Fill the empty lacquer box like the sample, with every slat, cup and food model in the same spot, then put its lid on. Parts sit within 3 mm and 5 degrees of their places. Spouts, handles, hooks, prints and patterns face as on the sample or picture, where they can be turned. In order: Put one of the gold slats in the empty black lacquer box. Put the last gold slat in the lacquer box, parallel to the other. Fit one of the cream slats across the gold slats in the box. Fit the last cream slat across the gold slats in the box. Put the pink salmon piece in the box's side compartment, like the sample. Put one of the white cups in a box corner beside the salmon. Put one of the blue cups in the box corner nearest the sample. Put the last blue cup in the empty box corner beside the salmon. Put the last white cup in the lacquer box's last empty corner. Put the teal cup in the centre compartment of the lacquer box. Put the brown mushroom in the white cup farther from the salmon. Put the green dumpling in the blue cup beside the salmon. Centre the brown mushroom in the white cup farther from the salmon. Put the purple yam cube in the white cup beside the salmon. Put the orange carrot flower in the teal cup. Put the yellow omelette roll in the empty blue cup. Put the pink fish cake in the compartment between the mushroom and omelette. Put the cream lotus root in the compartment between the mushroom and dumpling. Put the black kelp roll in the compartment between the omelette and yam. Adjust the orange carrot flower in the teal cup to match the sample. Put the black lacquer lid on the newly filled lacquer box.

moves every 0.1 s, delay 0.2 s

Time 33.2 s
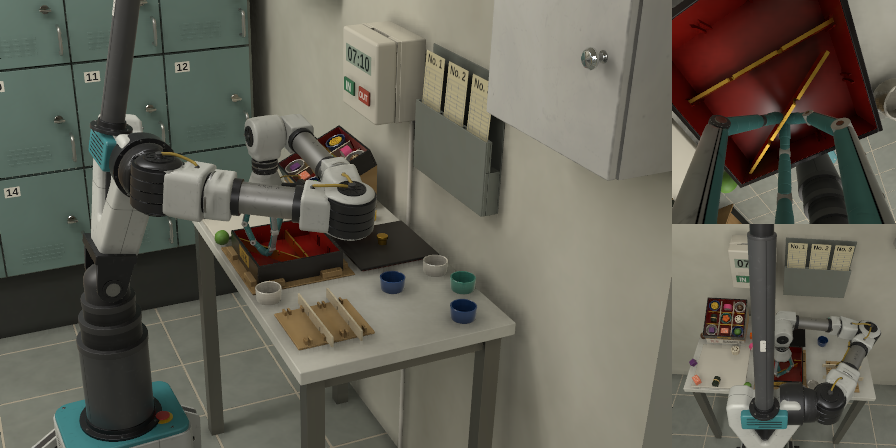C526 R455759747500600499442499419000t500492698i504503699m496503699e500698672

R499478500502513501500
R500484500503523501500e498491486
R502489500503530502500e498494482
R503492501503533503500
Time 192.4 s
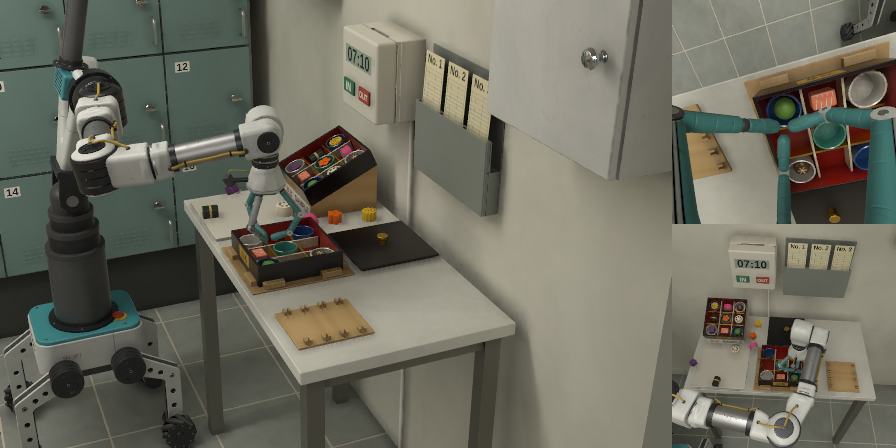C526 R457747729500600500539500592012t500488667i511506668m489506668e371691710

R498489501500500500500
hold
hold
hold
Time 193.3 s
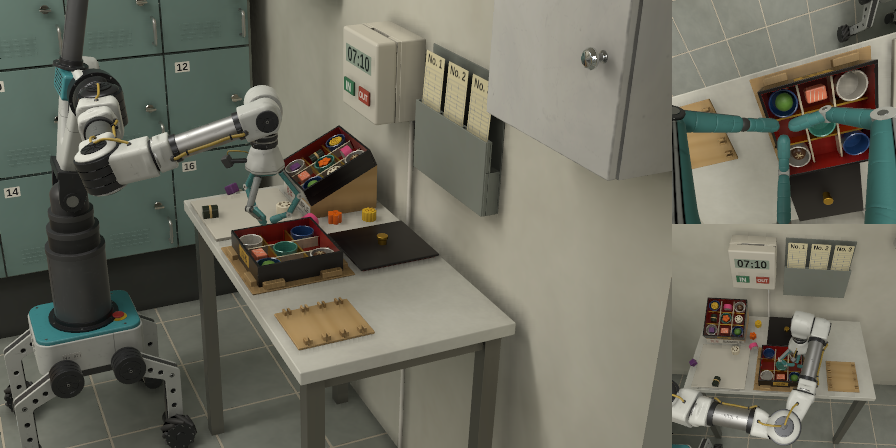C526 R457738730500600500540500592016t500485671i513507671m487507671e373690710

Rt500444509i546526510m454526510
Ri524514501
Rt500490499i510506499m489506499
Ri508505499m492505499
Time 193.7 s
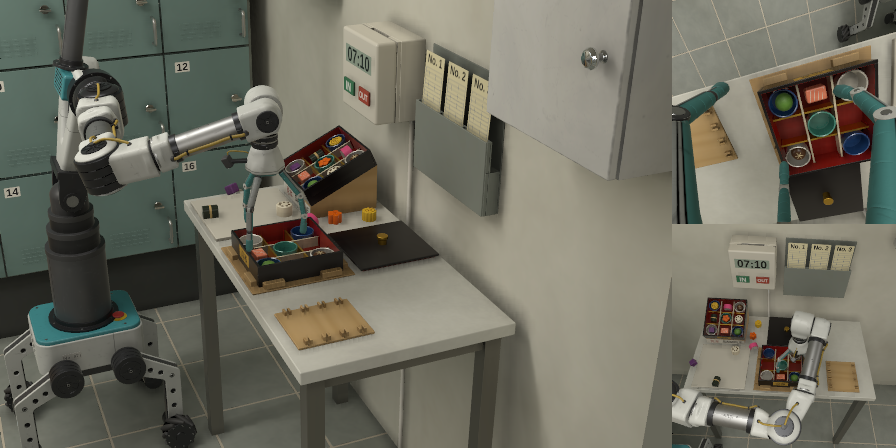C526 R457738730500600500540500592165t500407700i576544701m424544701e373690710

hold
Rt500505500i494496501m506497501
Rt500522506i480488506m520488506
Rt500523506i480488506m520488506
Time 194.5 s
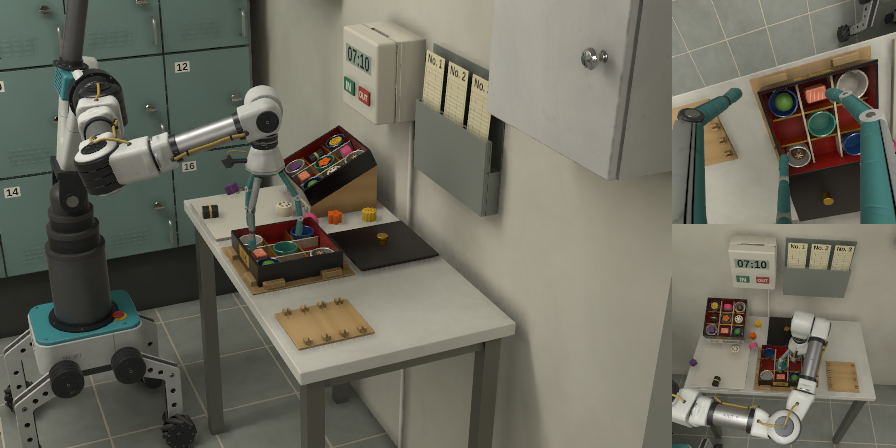C526 R457738730500600500540500592111t500437706i553531707m446531707e373690710

Rt500518499i486492499
Rt500514498i490495498m510495498
Rt500511497i493496497m507496497
Rt500509497i494496497m507496497
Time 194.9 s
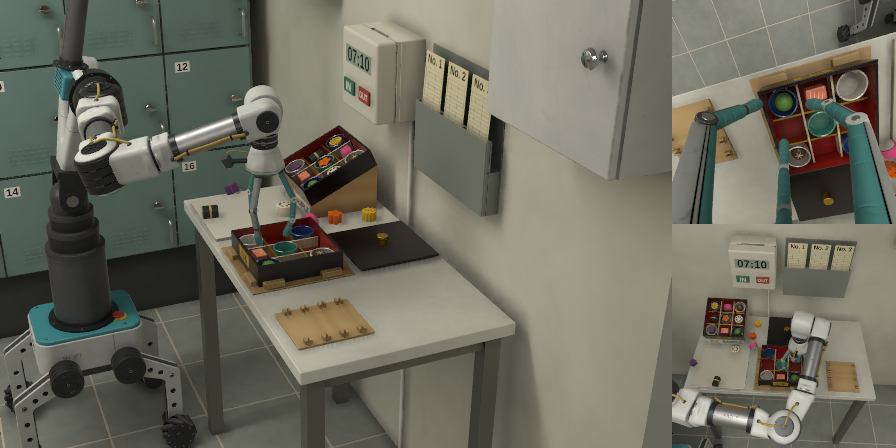C526 R457738730500600500540500592065t500462706i534519707m466520707e373690710

Rt500509497i494496497m507496497
Rt500509496i493496497m507496497
Ri493496497m506496497
Ri495498497m504497497
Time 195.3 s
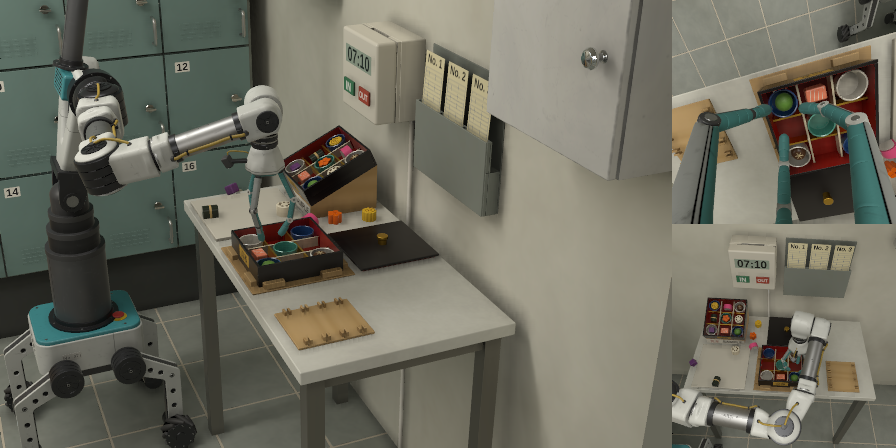C526 R457738730500600500540500592039t500477701i524513702m476514702e373690710

hold
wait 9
R499502501
R499508501
R500521501
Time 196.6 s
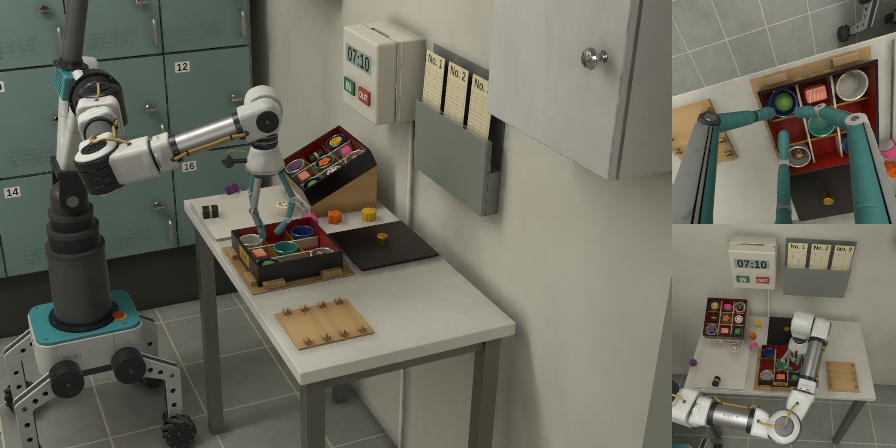C526 R457738730500600500540500592030t500480700i519511699m481511699e373690710

R500532501
R500534501
R499528500
R499516500
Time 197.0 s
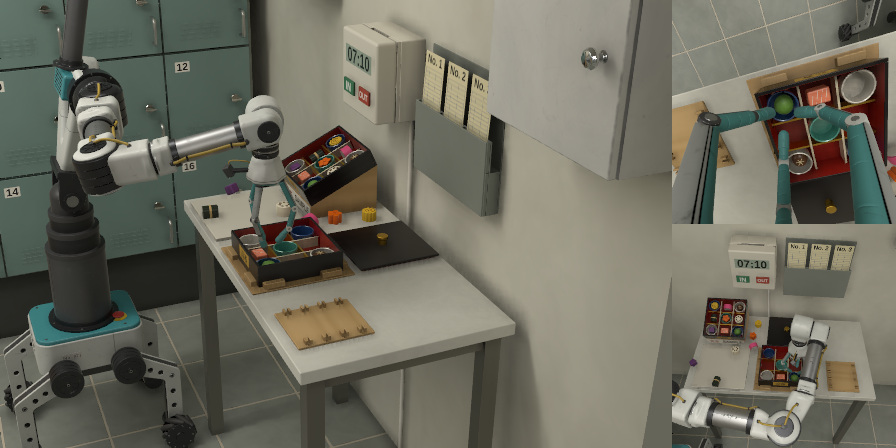C526 R457745730500600500540500592030t500480700i519511699m481511699e372690710

R499507500
hold
hold
hold
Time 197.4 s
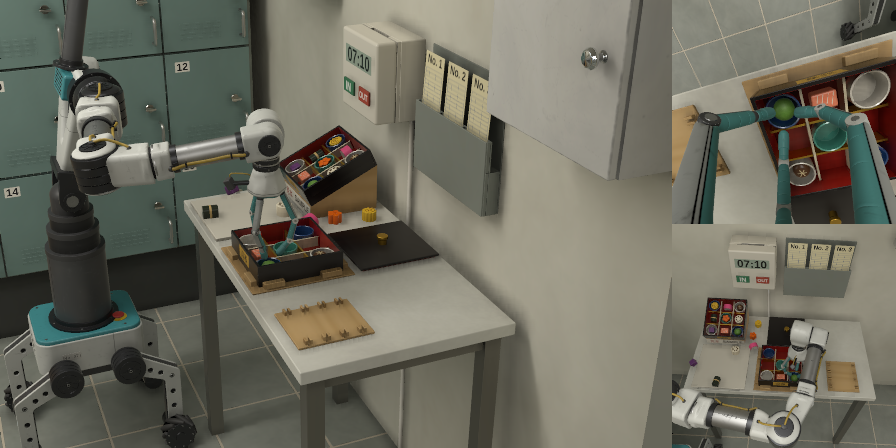C526 R458751730500600500540500592030t500480700i519511699m481511699e370690710

hold
R498503500t500502500i499499500m502499500
R498507500t500505499i495497499m505497499
R498511499t500501500i499499500m501500500e500504500
R498511499t500498500m500500501
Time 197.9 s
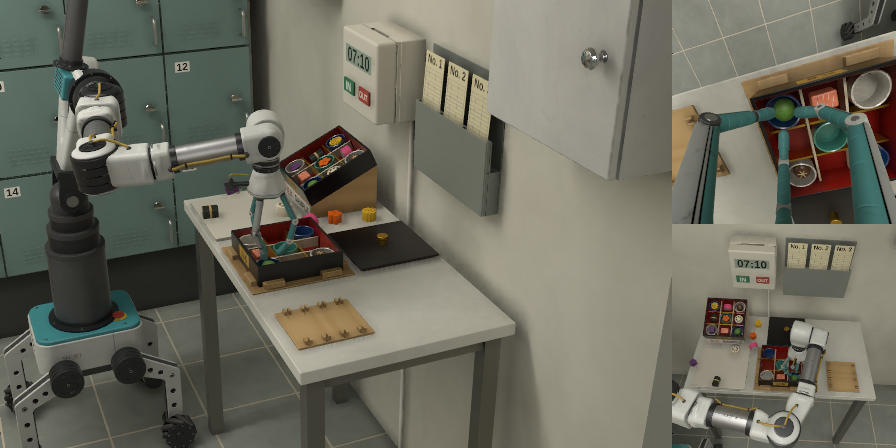C526 R457752729500600500540500592028t500481700i518511699m482510699e370690710

R498510500m499501501
R498507500t500498500
hold
R499501501
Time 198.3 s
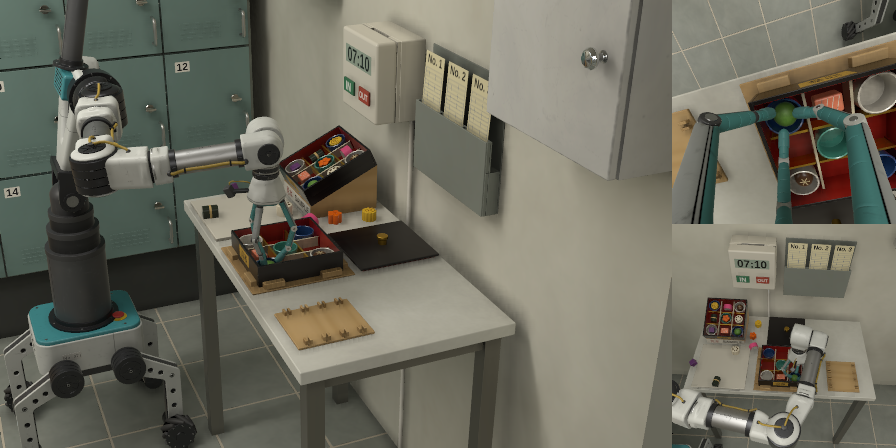C526 R457756729500600500540500592027t500481699i517510699m482510700e370691710

hold
hold
hold
Rt500505500i497498500m505497499
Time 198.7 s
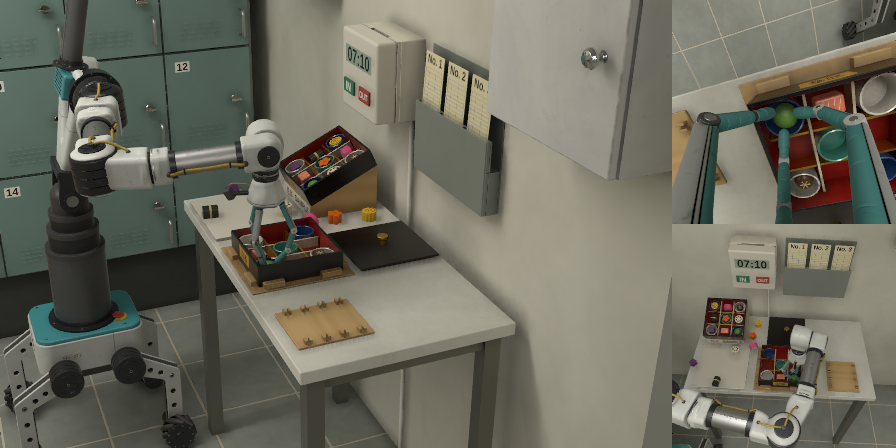C526 R457757729500600500540500592027t500480699i517510699m483510700e369691710

hold
Rt500505500i497498500m505497500
Rt500503500i496498500
Rt500501500i499500500m501499500
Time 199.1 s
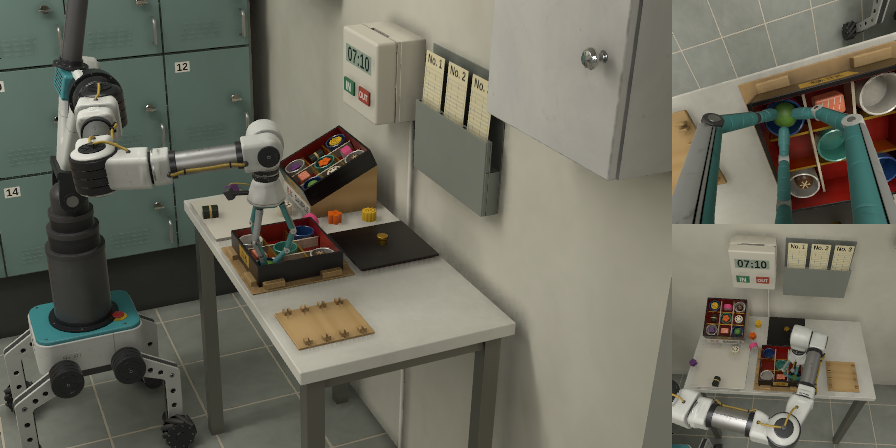C526 R457756729500600500540500592018t500486700i514508699m487508700e369691710

Rt500503499i496498499m505497498
Rt500505499i495497499m506497498
Ri495497498
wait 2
R499499500
R499497500i496498499
R499496500
R499495501
Rt500497501i501501502m498501501
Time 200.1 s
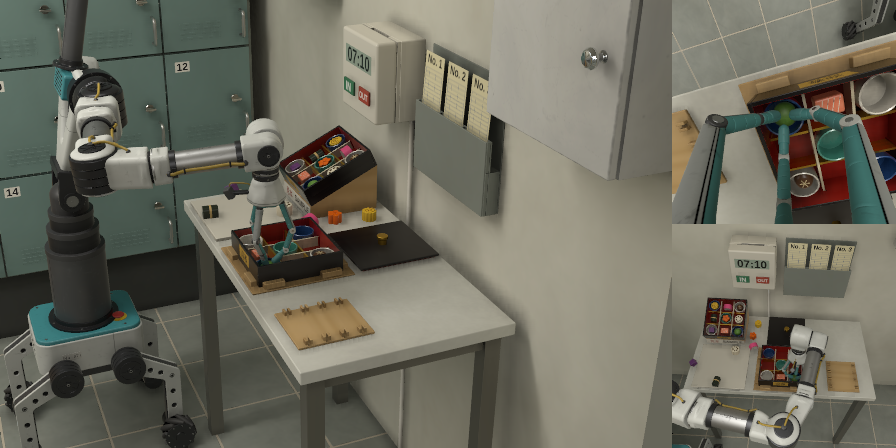C526 R457756729500600500540500592013t500489699i513507699m489506699e370691710

R499496501i502501502
hold
hold
hold
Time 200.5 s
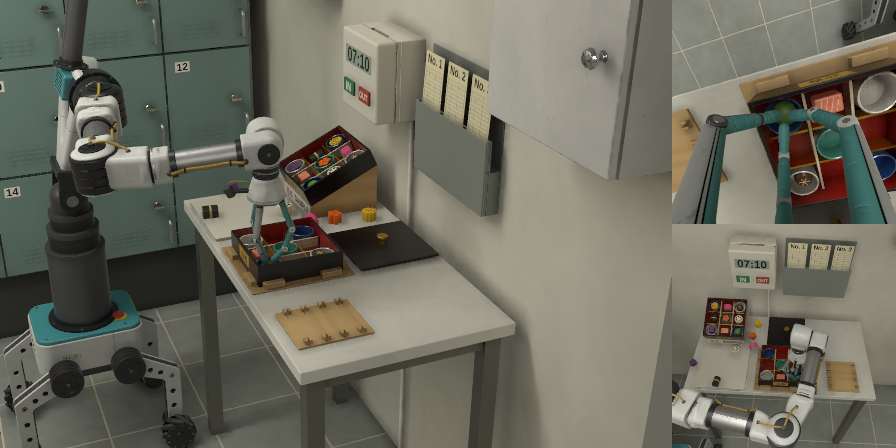C526 R457755729500600500540500592011t500488699i511507700m490506699e370691710

Rt500495500i504502500m495503500
Rt500489500i509505500m490506500
hold
hold
hold
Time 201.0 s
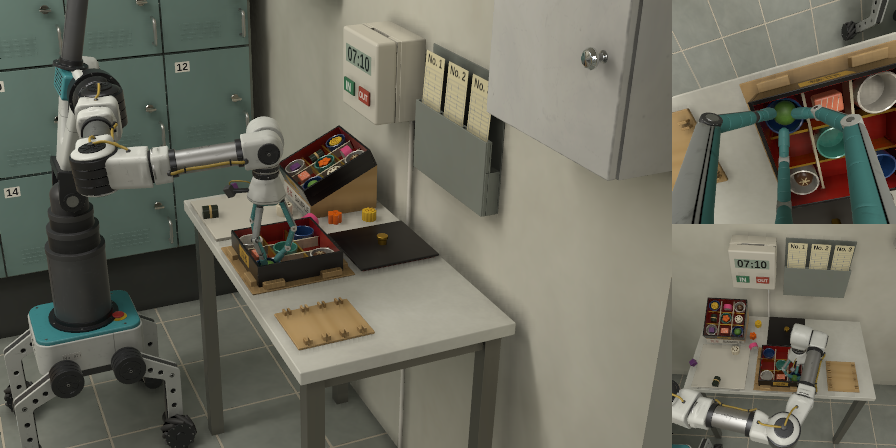C526 R457755729500600500540500592028t500479700i517510700m482510699e370691710

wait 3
R498494501
R499489501500499500500
R503481502500496500500
R508476504500491500500
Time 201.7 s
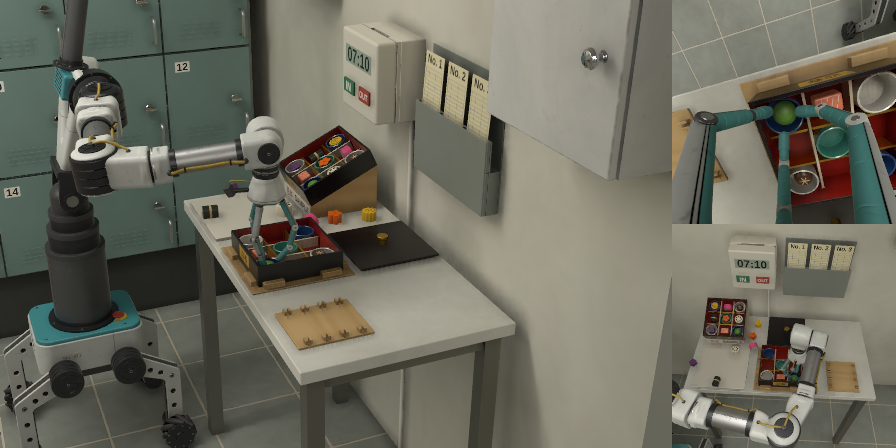C526 R457754729500600500539500592034t500477700i520512700m479512699e370691710

R514477507500481500500
R519481510500471500500
R523487512500463500500
R526491513500459500500
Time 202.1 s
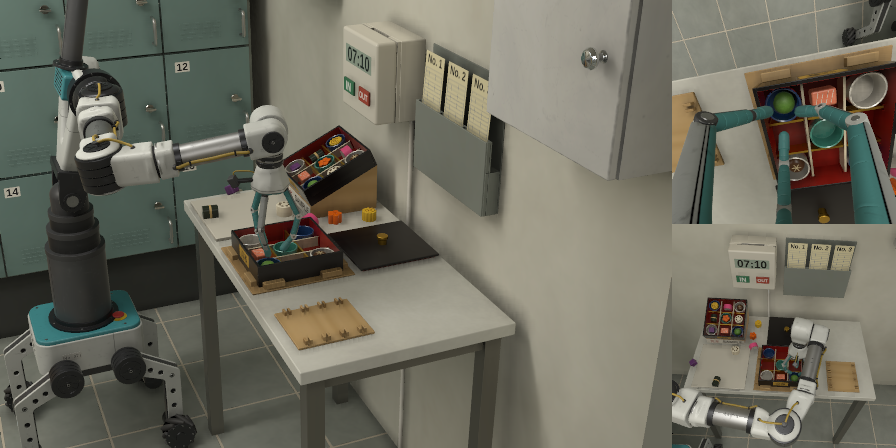C526 R460748730500600500528500596034t500476700i520512700m479512699e373690710

R526494513500458500500
R527496513500457499500
R527498513500457499500
R527499513500457499500
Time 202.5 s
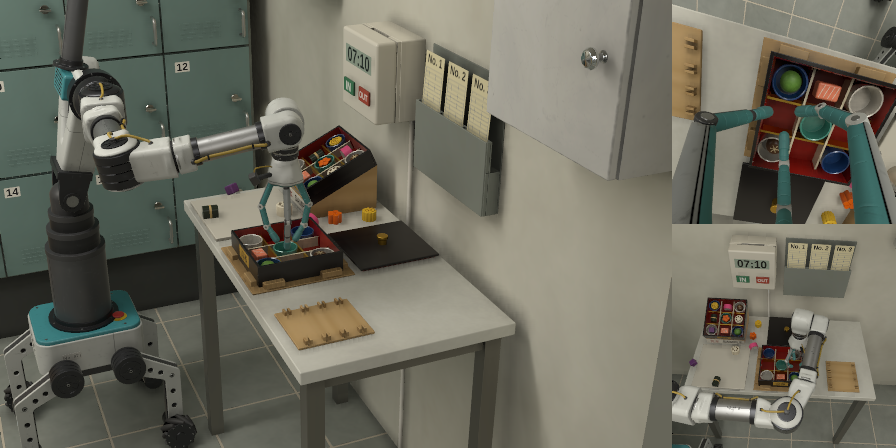C526 R469746734499600500484500599034t500476700i520512700m479512699e382689713

R527501513499457499500
R526502513500458499500
R526504513500458500500
R525507513500460500500
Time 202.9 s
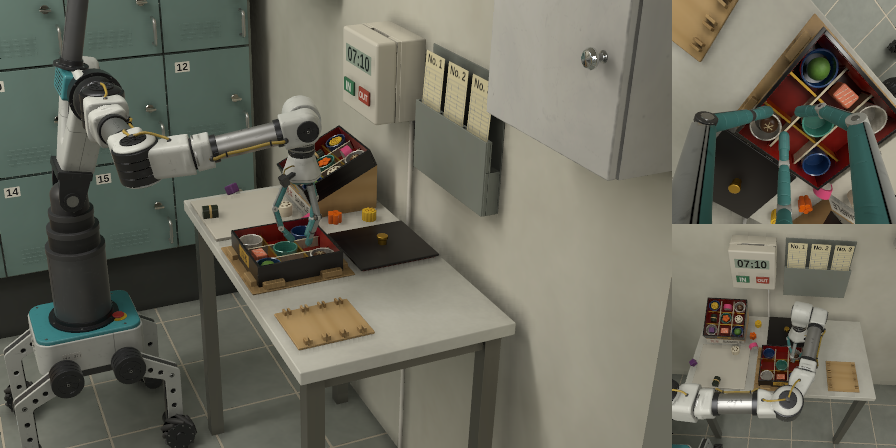C526 R479746738500600500436500577034t500476700i520512700m479512699e393689717

R520511510500468500500
R513513507500479499500
R506509504
hold
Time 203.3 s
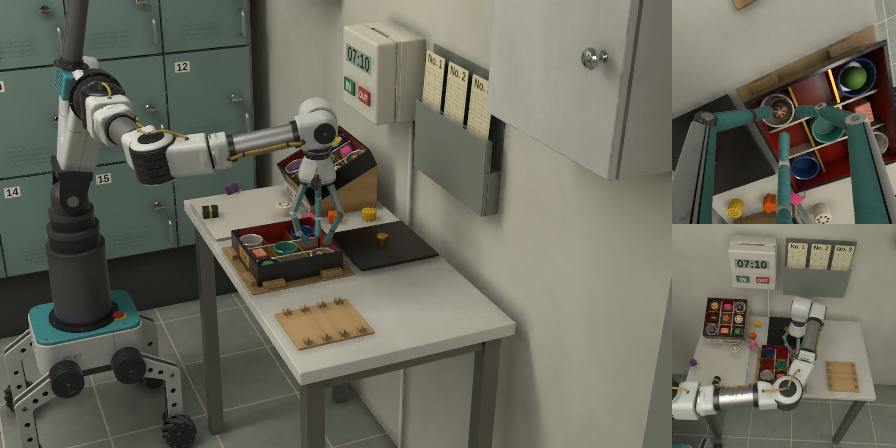C526 R486750742499600500412499548034t500476700i520512700m479512699e400689720

hold
hold
hold
R500502500499500500500t500503500i497499500m502499500
R501505499t500503499i496498499m503498499
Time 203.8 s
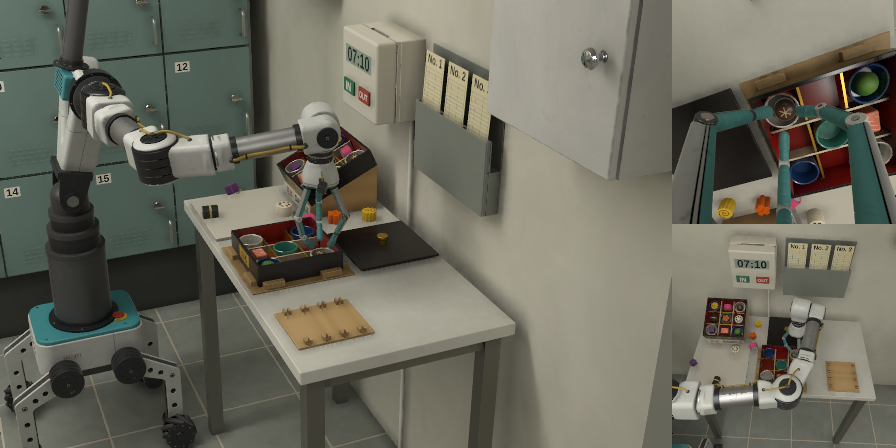C526 R487751742500600500411500545034t500476700i520512700m479512699e400689720

R501508499t500505499i494496498m505497499
R502510499t500501500i499499500m500499500
R501509499t500503499i496498499m503498499
R500507500t500499501i502502501m499501501
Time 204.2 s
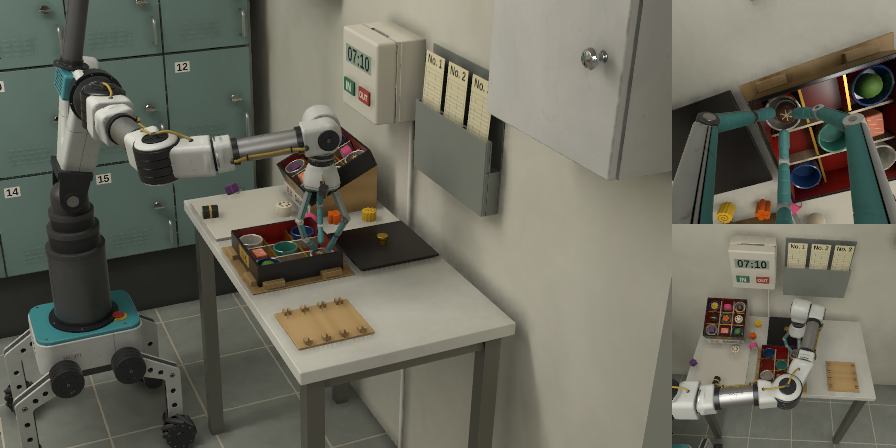C526 R488753742500600500411500545024t500481699i515509698m483510699e400689721

R499505500
R499504501t500498501
hold
Ri501500500
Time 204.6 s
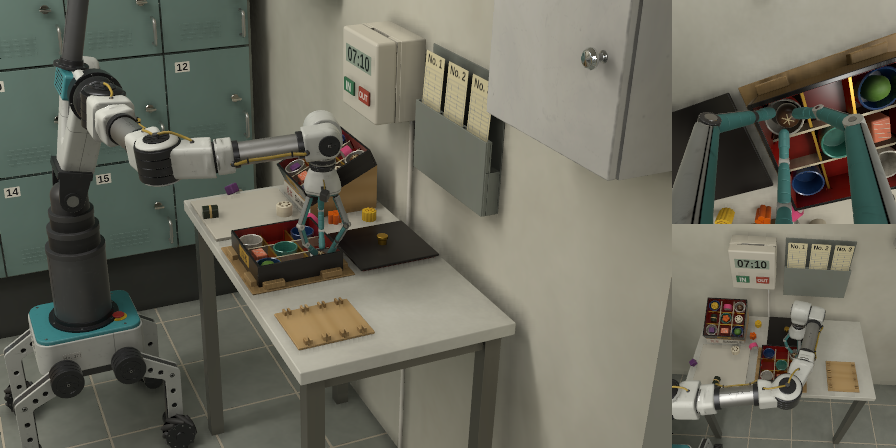C526 R488756741500600500411500545027t500480700i517510699m482510699e400690721

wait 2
Rt500505500i496497500m504497500
hold
Rt500505500i496498500m504497500
Rt500502499i496498499m504498499
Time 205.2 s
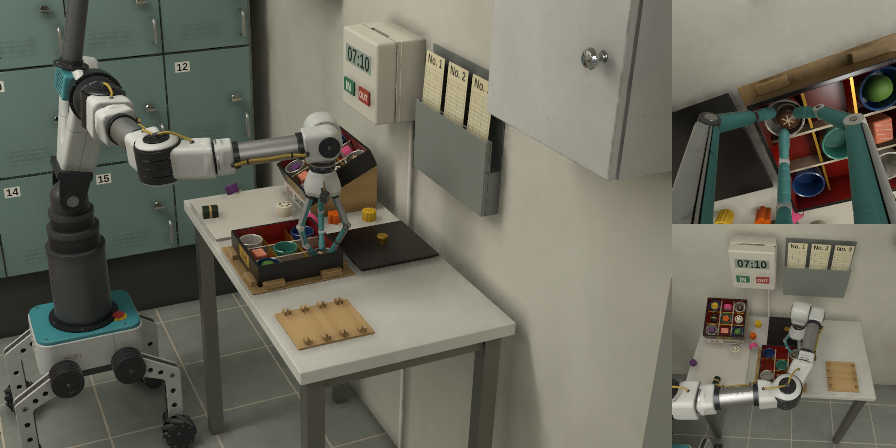C526 R488757741500600500411500545023t500483700i516509700m484509700e400690721

Rt500504499i493497498m507497498
hold
hold
hold
hold
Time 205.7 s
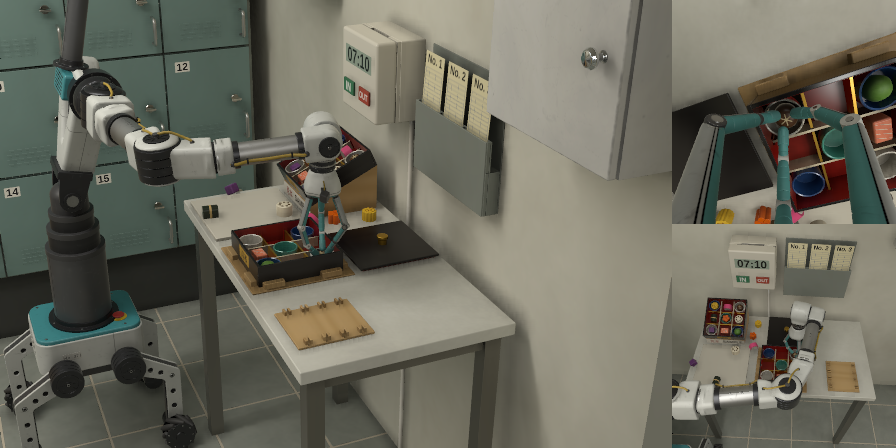C526 R488756741500600500411500545015t500489699i515507699m486507699e401690721

hold
R498498500
R498497500
R499496500
R499495500
R499495501t500497501i501501501m498501501
hold
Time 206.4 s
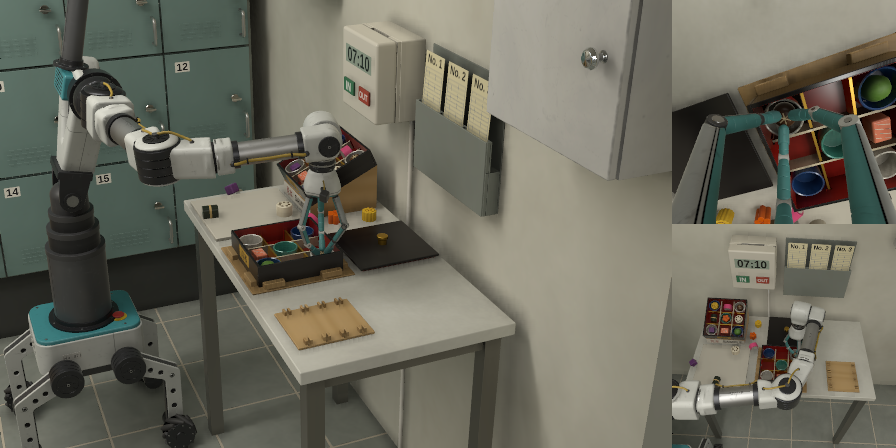C526 R488756741500600500411500545009t500489699i510506698m491505698e400690721

hold
hold
hold
Rt500494500i506503500m495503500
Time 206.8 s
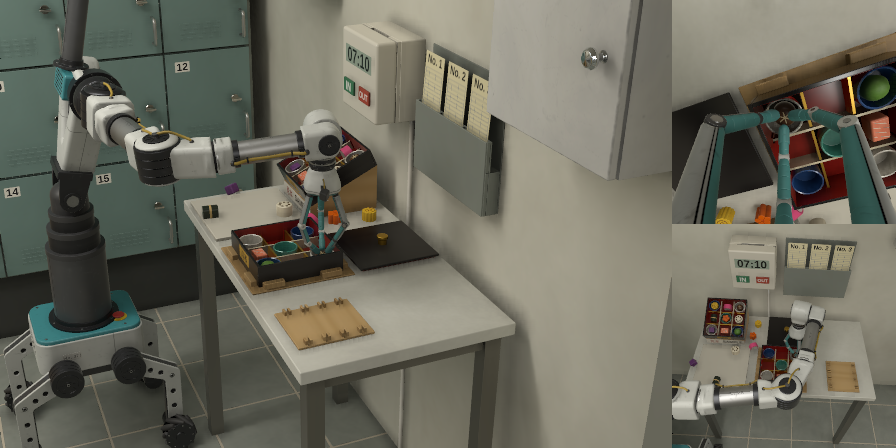C526 R488755741500600500411500545014t500486700i511507699m488507699e400690721

Rt500490500i509505500m491505500
hold
hold
hold
hold
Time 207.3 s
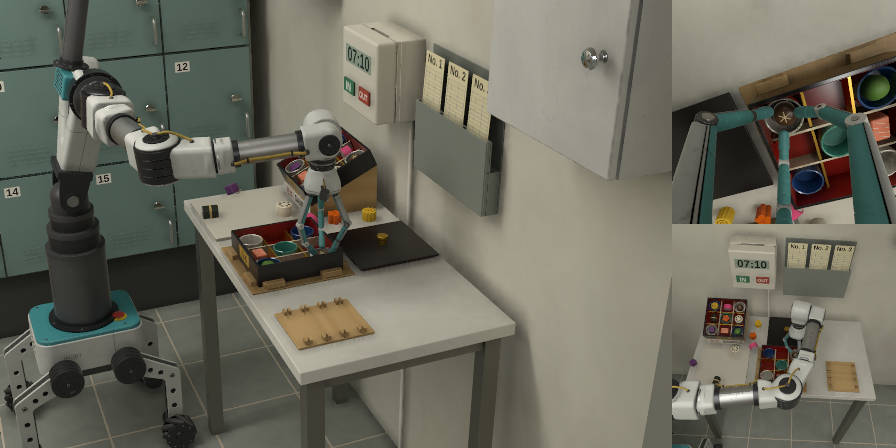C526 R488755741500600500411500545034t500476700i520512699m479512699e400690721

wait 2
R499494500
R498489501
R495481506
R491476514499498500500
R481475529499492499500
R472477544498485498500
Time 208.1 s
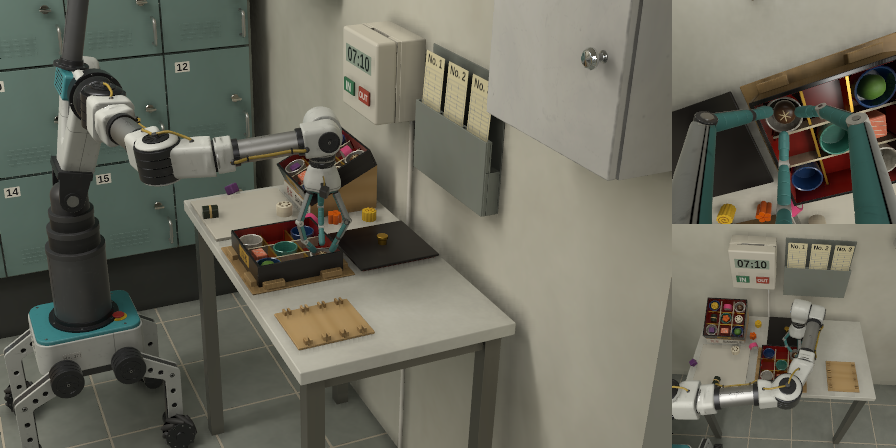C526 R488753742500600500411500545034t500476700i520512699m479512699e400690721

R464484556496475496500
R459490562495468496500
R457495565494463496500
R457497566493461496500
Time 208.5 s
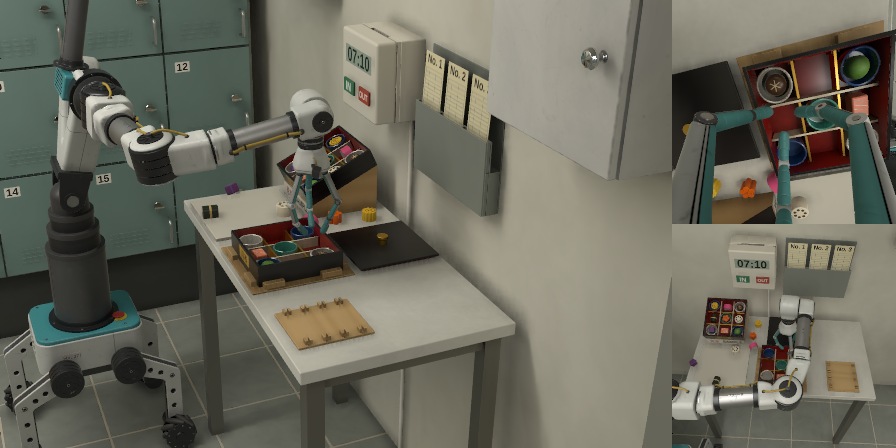C526 R480746755503600497404504528034t500476700i520512699m479512699e397689719

R457498567492460497500
R457498567492460497500
R457498566491461498500
R457498566490461498500
